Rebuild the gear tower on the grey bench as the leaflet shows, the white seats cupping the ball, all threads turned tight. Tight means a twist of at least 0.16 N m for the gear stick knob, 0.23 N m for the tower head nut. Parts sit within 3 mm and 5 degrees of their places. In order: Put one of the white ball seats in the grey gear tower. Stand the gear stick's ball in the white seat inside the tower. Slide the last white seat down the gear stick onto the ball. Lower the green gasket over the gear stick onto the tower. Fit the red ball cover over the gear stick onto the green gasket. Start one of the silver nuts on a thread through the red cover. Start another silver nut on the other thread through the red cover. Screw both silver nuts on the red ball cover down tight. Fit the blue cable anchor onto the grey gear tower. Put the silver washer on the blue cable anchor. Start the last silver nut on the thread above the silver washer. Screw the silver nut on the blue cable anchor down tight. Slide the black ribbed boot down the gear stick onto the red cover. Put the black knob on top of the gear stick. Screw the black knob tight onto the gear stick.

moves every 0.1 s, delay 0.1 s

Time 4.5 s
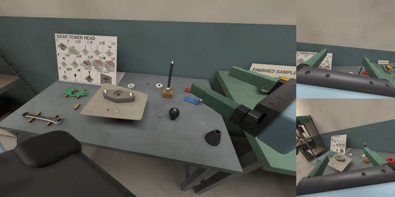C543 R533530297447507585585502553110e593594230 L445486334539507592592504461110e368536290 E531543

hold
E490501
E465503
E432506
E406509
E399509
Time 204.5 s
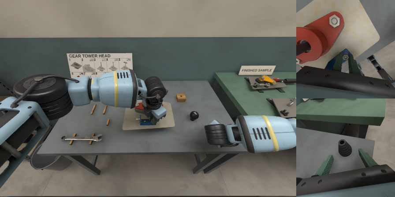C546 R601632321568562541552500414078e624555276 L506623327500600500555501416018e436552300 E500546

L500500500500551500500
L499500501500551500500
L499500501501550500500e499496500
L499500501501550501500
L499500501501547501500
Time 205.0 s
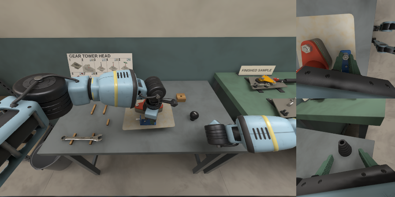C546 R601632321568561541552500414078e624555276 L506623327500600500465500406018e436551300 E500546

L500500501500530501500
L500500501500508500510
L500500501500481500506
L500500501500460500500
L500500500500451500500
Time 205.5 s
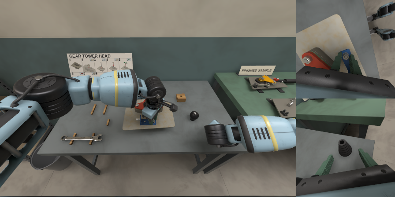C546 R601632321568562541552500414078e624555276 L506623327499600500451500413024e436551300 E500546

L500500500500449499500
L500501500500450499500
L500501500500450500500
L500500500500450500500e500498500
L500499500500449500500
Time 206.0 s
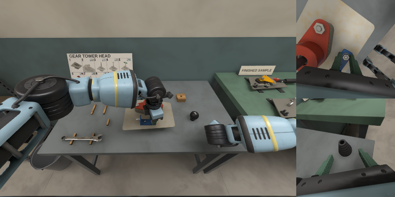C546 R601632321568562541552500414078e624555276 L506623327499600500540500408024e436552300 E500546

L500500500500449499500
L500500500500453499500
L500500500500470500500
L500500499500492500489
L500500499500519500500
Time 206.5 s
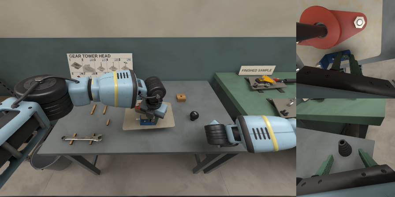C546 R601632321568562541552500414078e624555276 L506623327500600501591501459024e436552300 E500546

L500500500500540501500
L500500500500549501500
L500500500500551500500
L500500501500551500500
L500500501500550501500
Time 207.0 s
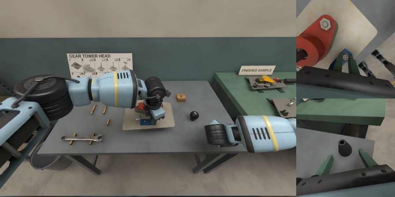C546 R601632321568562541552500414078e624555276 L506623327500600500546500411017e436552300 E500546

L500500501501550501500e500495500
L500500501501550500500
L500500501500551500500
L500500501500547500500
L500500501501530500500
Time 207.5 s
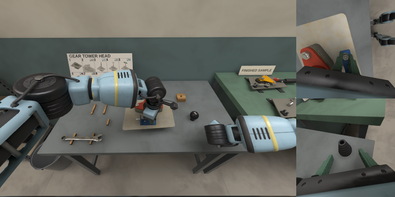C546 R601632321568561541552500414078e624555276 L506623327500600500449500414017e436551300 E500546

L500500501501508500510
L500500501500481500508
L500500501500460500500
L500500500500451500500
L500500500500450499500
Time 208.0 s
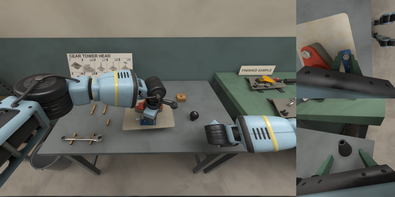C546 R601632321568562541552500414078e624555276 L506623327499600500468500405025e436551300 E500546

L500500500500450499500e499499500
L500500500500450500500
L500500499500449500500
L500501499500449499500
L500500500500450499500
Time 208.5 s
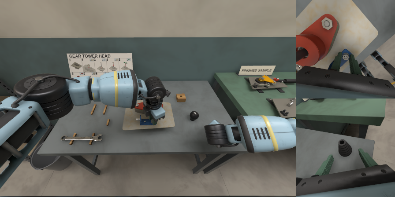C546 R601632321568562541552500414078e624555276 L506623327499600501557501418025e436552300 E500546

L500500500500453500500
L500500500500470500500
hold
hold
hold
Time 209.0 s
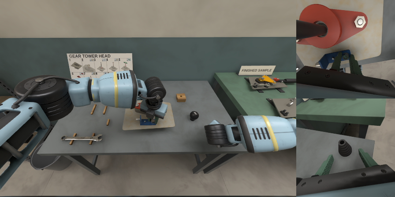C546 R601632321568562541552500414078e624555276 L506623327500600501591501459025e435553300 E500546

L500500500500521500489
L500500500500541500500
L500500500500550501500
L500500500500551501500
L500500500500550501500e500495500
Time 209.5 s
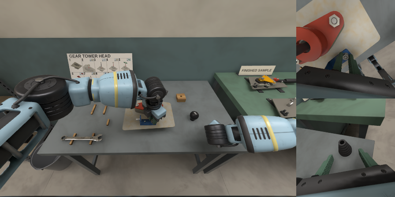C546 R601632321568562541552500414078e624555276 L506623327500600500562501421018e436552300 E500546

L500500501500550500500
L500500501500551500500
L500500501501551500500
L500500501501550501500
L500500501501547501500
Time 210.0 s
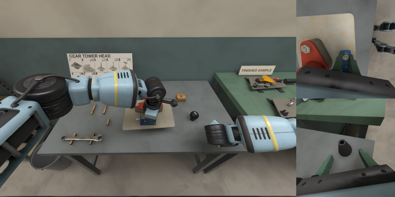C546 R601632321568561541552500414078e624555276 L506623327500600500465500406018e436551300 E500546

L500500501500530500500
L500499501500508500510
L500499501500481500506
L500499501500460500500
L500501500500451499500
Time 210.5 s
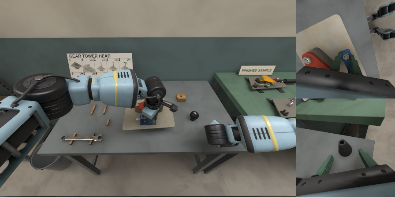C546 R601632321568562541552500414078e624555276 L506623327499600500451500413024e436551300 E500546

L500501500500450499500e499498500
L500500500500450500500
L500499500500449500500
L500500500500449500500
L500500500500450499500
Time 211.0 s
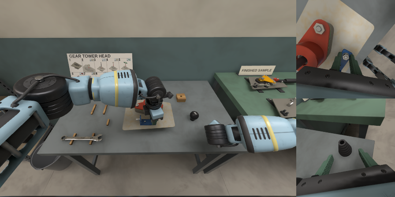C546 R601632321568562541552500414078e624555276 L506623327499600500541501409024e436551300 E500546

L500500500500450499500
L500500500500453500500
L500500500500470500500
L500500499500492500489
L500500499500519500500
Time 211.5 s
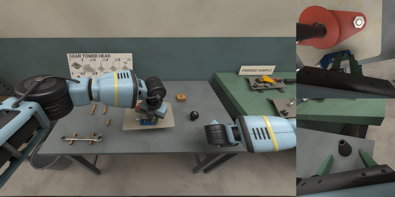C546 R601632321568562541552500414078e624555276 L506623327499600501591501458024e436552300 E500546

L500500500500540500500
L500500500500549501500
L499500500500551501500
L499500500500551501500
L499500500500550500500
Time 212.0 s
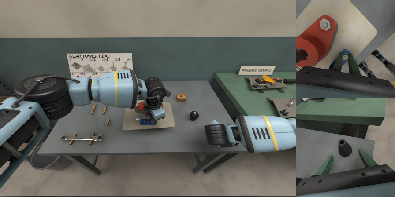C546 R601632321568562541552500414078e624555276 L506623327500600500537501407019e436552300 E500546

L499500501500550500500
L499500501500550501500e500495500
L499500501501550501500
L499500501501547501500
L499500501501530501500
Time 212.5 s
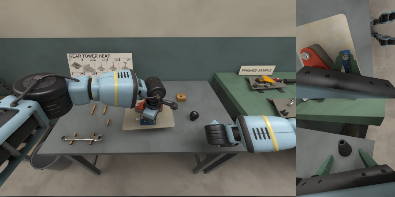C546 R601632321568562541552500414078e624555276 L506623327500600500449500414019e436551300 E500546

L499500501500508500510
L499500502500481500506
L500500501500460500500
L501500500500451500500
L500500500500450500500
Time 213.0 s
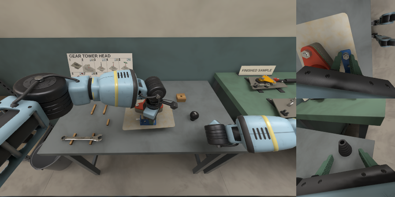C546 R601632321568562541552500414078e624555276 L506623327500600500468500405024e436551300 E500546

L500500500500450500500
L500500500500449499500
L500500500500449499500e499498500
L500500500500450500500
L501500500500450500500
